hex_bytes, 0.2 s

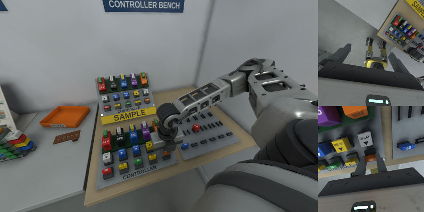R 28 441 249, 0 100 1, 95 0 30, 28. L -331 5 76, 0 100 0, 81 0 58, 110. Base. Head -36 38. Camera 477, 0 62 78, 100 0 0

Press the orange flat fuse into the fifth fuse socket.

8007FC834800800800FE5800800800800800800000800800800800800
